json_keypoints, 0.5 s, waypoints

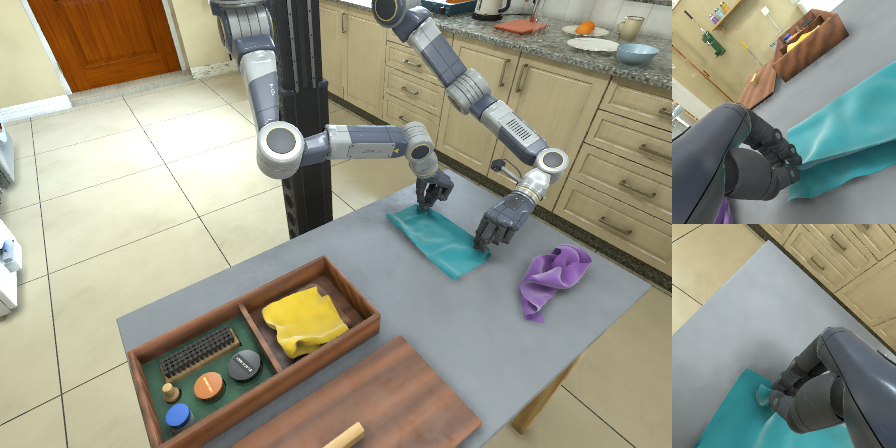R 389 103 31, 1 -14 -99, -5 99 -14, 0, tips 17 40 122, 18 51 126, 5 38 120, -10 43 56, -22 42 51. L 588 100 33, 5 -38 -93, -11 92 -38, 0, tips 17 -41 125, 25 -51 126, 7 -48 126, -10 -43 56, -22 -42 51. Base. Camera 954 -519 654, -65 39 -65, 53 85 -3
{"right": {"points": [388.4, 119.7, 149.5, 389.9, 93.2, 32.1, 388.9, 112.9, 29.3], "thumb": [16.8, 40.1, 122.4], "index": [18.0, 51.3, 125.7], "middle": [5.0, 37.6, 119.9], "ring": [-9.9, 42.5, 55.9], "little": [-22.0, 42.1, 51.0]}, "left": {"points": [582.8, 145.4, 144.4, 587.0, 109.5, 29.5, 589.3, 91.1, 37.1], "thumb": [16.9, -40.8, 124.9], "index": [25.2, -51.1, 125.7], "middle": [6.8, -47.9, 125.7], "ring": [-10.0, -42.9, 55.9], "little": [-21.9, -41.8, 50.7]}, "base": [0.0, 0.0, 0.000]}

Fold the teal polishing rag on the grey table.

{"right": {"points": [389.1, 121.9, 140.4, 390.7, 95.4, 22.9, 389.7, 115.2, 20.2], "thumb": [17.1, 56.9, 115.2], "index": [19.4, 35.9, 119.4], "middle": [5.2, 36.6, 119.2], "ring": [-10.0, 42.1, 56.2], "little": [-21.7, 42.1, 51.0]}, "left": {"points": [582.9, 148.5, 136.2, 587.2, 112.7, 21.3, 589.5, 94.4, 28.8], "thumb": [17.2, -60.8, 116.8], "index": [21.6, -41.6, 121.7], "middle": [4.9, -38.2, 119.8], "ring": [-10.0, -42.5, 56.0], "little": [-21.5, -41.6, 50.9]}, "base": [0.1, 0.2, 0.000]}
